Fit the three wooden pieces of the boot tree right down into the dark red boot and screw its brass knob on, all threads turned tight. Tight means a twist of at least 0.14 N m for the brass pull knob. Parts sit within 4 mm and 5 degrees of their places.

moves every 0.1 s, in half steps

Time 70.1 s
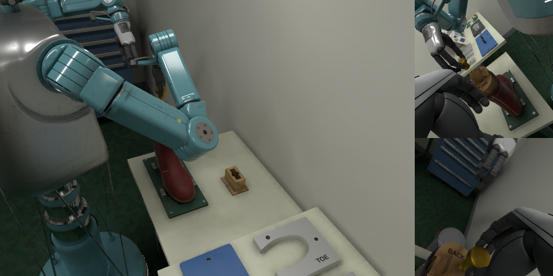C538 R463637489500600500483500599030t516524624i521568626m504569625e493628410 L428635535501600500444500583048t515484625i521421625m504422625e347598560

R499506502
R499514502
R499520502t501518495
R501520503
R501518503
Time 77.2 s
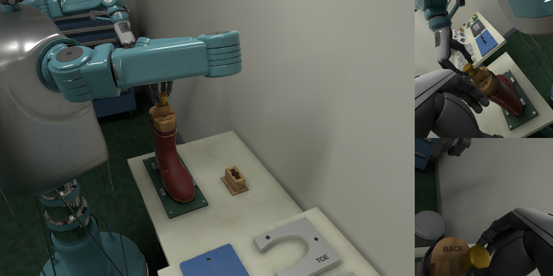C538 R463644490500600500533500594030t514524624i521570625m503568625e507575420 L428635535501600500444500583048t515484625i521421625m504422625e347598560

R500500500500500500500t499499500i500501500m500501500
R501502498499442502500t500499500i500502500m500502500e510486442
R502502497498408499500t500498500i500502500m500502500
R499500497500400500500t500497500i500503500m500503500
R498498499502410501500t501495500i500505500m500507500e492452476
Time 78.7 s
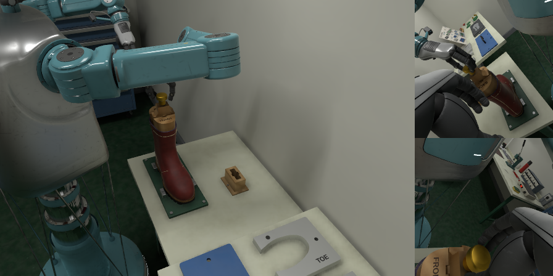C538 R463644489500600500402500520045t515517624i521577626m504577625e506577423 L428635535501600500444500583048t515484625i521421625m504422625e347598560

R499500502500392500500
R498502499500392500500e467508591
R500502500500394500500
R500500500501394498500e459494576
R500500500499394497500
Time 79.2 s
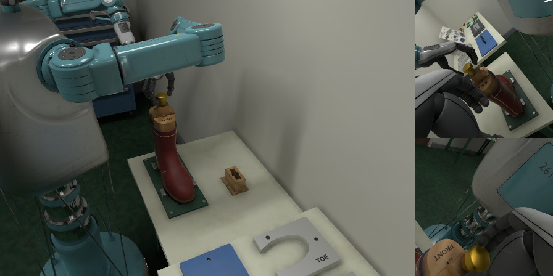C538 R463644490499600500428499431045t515517624i521577626m504577625e498579445 L428635535501600500444500583048t515484625i521421625m504422625e347598560

R501500498499394497500e458492564
R500500500501394498500t500505500i500494500m500495500
R502500501501394498500e469484537
R500500500500412500500i500494500m500495500
R500500500498454499500t500504500i500494500m500495500
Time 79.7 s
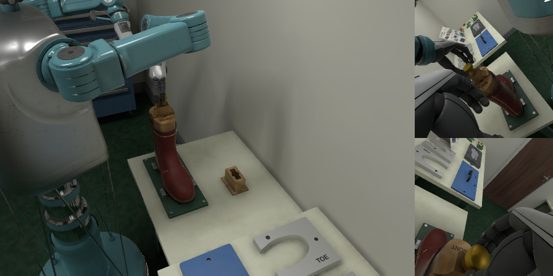C538 R463644490500600500511500401036t515521624i521571626m504572625e489577456 L428635535501600500444500583048t515484625i521421625m504422625e347598560

Ri500494500m500495500
R502500501500500500500t500499500i500499500m500495500
Rm500495500
R500500500500504500500t501504500i500494499m500499500
R500502500500542500500t501512498i500489497m500497498e503484495
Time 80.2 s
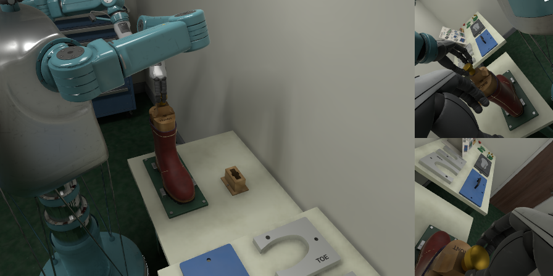C538 R463644489500600499516499401033t515521624i521570626m504567626e489577457 L428635535501600500444500583048t515484625i521421625m504422625e347598560

R500502500500586500500t502518496i499486496m500495497
R502500501500610500500i499488497e530498462
R502500501502616501500t503517496i499487497
R502500501500616500500t503518496i499486497
R500500500500616500500i499485496m501495499
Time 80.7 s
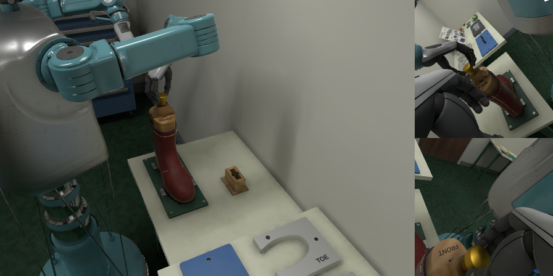C538 R463644490500600500432500427030t514523624i521568626m504567625e496577447 L428635535501600500444500583048t515484625i521421625m504422625e347598560

R503500499500616500500
R503500499500618500500e542494403
R501500498500618500500
R501500498502616501500e526480402
R501500498502608501500
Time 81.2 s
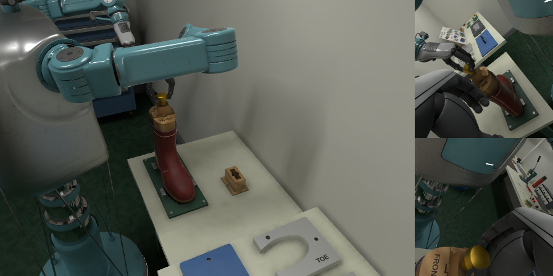C538 R463644490500600499403500522030t514523624i521568626m504567625e506575423 L428635535501600500444500583048t515484625i521421625m504422625e347598560

R502502497500602500500e505454434 Le500500500
R501500498500588500500
R501500498502566501500
R499500497502552501500
R501500496500548500500e484450506
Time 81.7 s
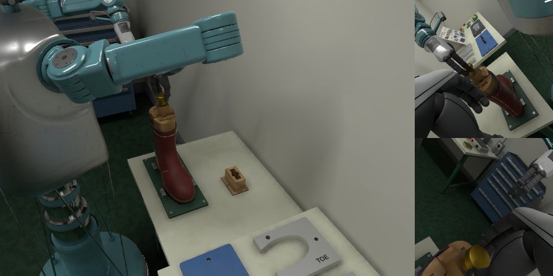C538 R463644490499600500441499581030t514523624i521569626m504567625e505563414 L428635535501600500444500583048t515484625i521421625m504422625e347599560

R498500496498546499500e494478498
R496502495498552499500e512530479
R498502496500564500500e521574471
R499502497500572500500t505518496e518588483 Le500500500
R499502497499584497500
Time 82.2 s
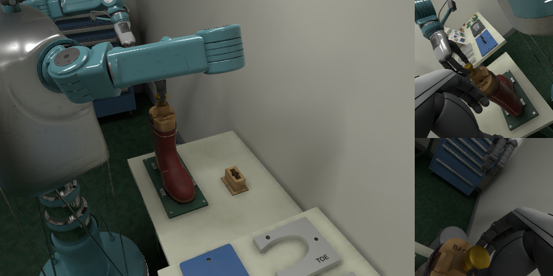C538 R463644490499600500489500599030t513523624i521569626m504567625e507571410 L428635535501600500444500583048t515484625i521421625m504422625e347598560

R499502497499600497500
R498500499501592498500t502509498i500492498m500497499
R498500499503560499500t499500500i500499500m500500501
R497502498500506500500t499499500i500501500m500501500
R497502498498446499500t500499500i500502500m500502500
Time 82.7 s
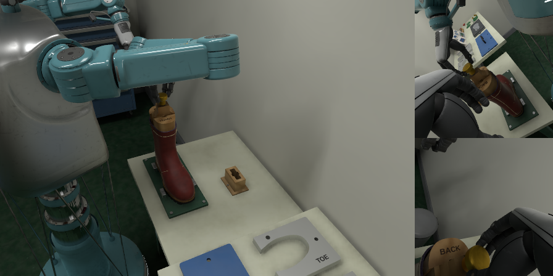C538 R463644490500600501545500590032t513522624i521570626m504568626e507578421 L428635535501600500444500583048t515484625i521421625m504422625e347599560

R499502497498412499500t500498500i500502500m500502500
R499500497500406500500t500497500i500502500m500502500e502470442
R498500499502410501500t501494500i500507499m500508499e496454469 Le500500500
R499498502502422501500t501496500i500506499m500508499
R502498501502434501500t502498500i500504499
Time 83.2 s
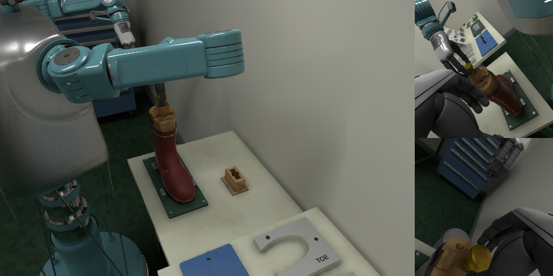C538 R463644489500600500470500595045t514517624i521577625m504576625e507570410 L428635535501600500444500583048t515484625i521421625m504422625e347599560

R502498501500438500500i499500500m500501500e498496511
R501500503500436500500i500499500e506536506
R499500502500430500500i500499500e508568510
R498500499500424500500m500499500e505570522
R499500497500412500500
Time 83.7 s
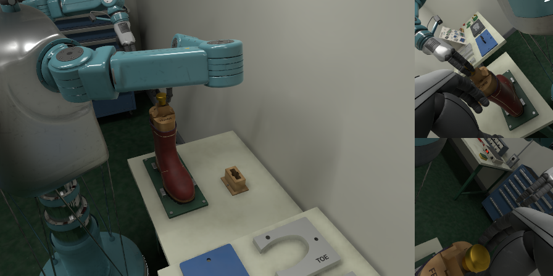C538 R463644490500600499421500562046t515517624i521577625m504577625e508579413 L428635535501600500444500583048t515484625i521421625m504422625e347598560

R498500499500400500500
R497500501502394501500
R499500502500394500500e477512593
R500500500500394500500
R500500500500392500500e465498590
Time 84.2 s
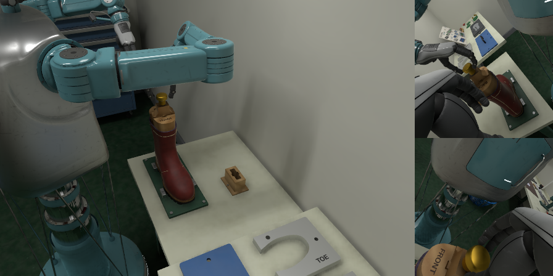C538 R463644490499600500403499474045t515517624i521577625m504577625e504585433 L428635535501600500444500583048t515484625i521421625m504422625e347599560

R500502500500392500500e460486586
R500500500499394497500
R500500500501394496500e459484566
R502500501501394498500t500502500i500499500m500499500e461478556
R500500500501394498500t500505500i500495500m500495500e462458547
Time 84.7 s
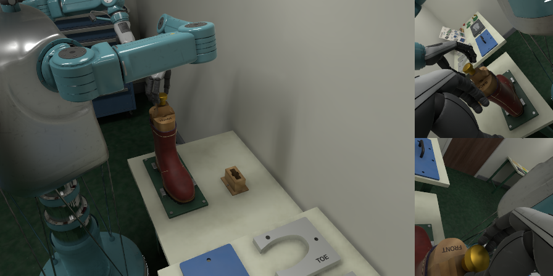C538 R463644490500600500457500410045t515517624i521577625m504577625e493581452 L428635535501600500444500583048t515484625i521421625m504422625e347598560

R500500500501396498500e466460540
R500500500498428499500t500504500i500495500m500495500
R501502498498470499500t500504500i500495500m500495500
R503500499500494500500t500504500i500495500m500495500
Rt500499500i501500500m500495500
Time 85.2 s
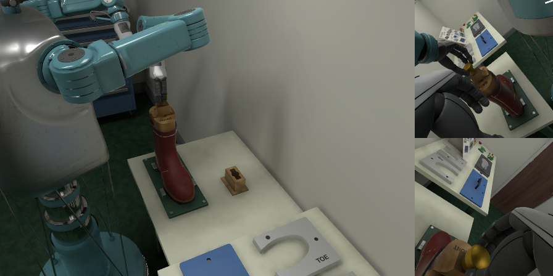C538 R463644490500600500517499402033t515522625i521570625m504569625e489576457 L428635535501600500444500583048t515484625i521421625m504422625e347599560

Ri500501500m500495500
R500500500500518500500t501507498i500496499m500499499
R500500500500560500500t501515497i499491498m500498498e512502486
R499502502500598500500t501511498i500494499m500499499
R500500500500614500500t501510498i500494499m500497499
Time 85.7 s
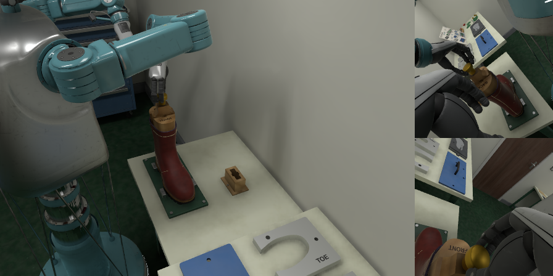C538 R463644490500600499479500402031t514523624i521570625m504568625e491577454 L428635535501600500444500583048t515484625i521421625m504422625e347598560

R500500500500616500500t502511498i500492498e542510444
R501500498500616500500t502513498m501496499
R501500498500616500500t502515497i499490498m501495499e546500420
R501500498502616501500t503517496
R501500498502616501500t503518495i499489497m500494498e538488403
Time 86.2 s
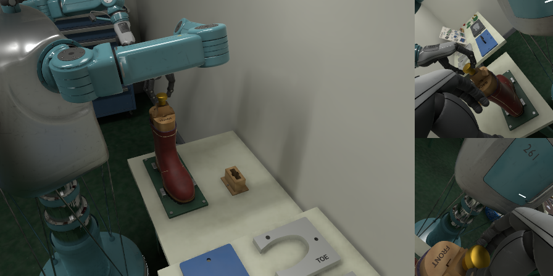C538 R463644490500600499405500469030t514524624i522569625m504568625e502578436 L428635535501600500444500583048t515484625i521421625m504422625e347599560

R501500498500616500500
R501500498500612500500i499488497e521472406
R501500498501604498500t503517496
R501500498501596498500
R498500499502578501500e494446470
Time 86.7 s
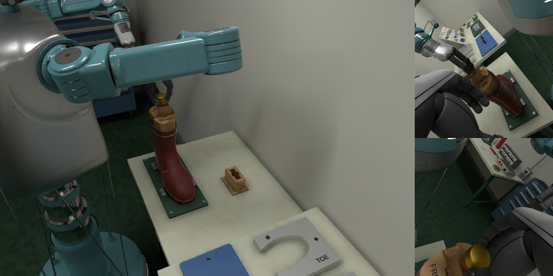C538 R463644490500600499421501562029t515524624i522570625m504568625e507571415 L428635535501600500444500583048t515484625i521421625m504422625e347599560

R498500499502560501500
R498500499500550500500
R499500497500546500500e486458507
R498500496500548500500e500498488
R497502498499558502500e516552475
